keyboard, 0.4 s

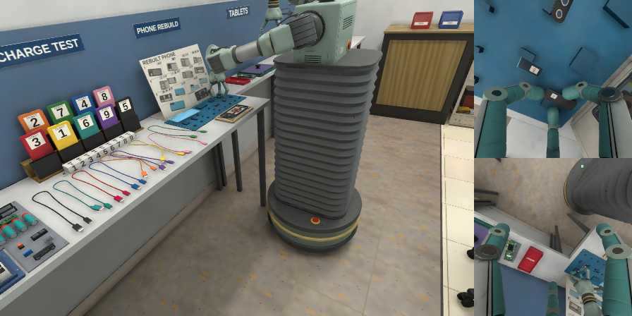R 192 229 1599, 0 100 0, -54 0 -84, 142, tips 0 -82 147, 71 41 147, -71 41 147. L -144 498 1453, 0 100 0, -88 0 -47, 32, tips 0 24 133, 21 -12 133, -21 -12 133. Base. Camera 1310, -4 54 84, 100 8 0

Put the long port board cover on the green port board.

L> x9 thumb 0 -4 0 index -4 2 0 middle 4 2 0
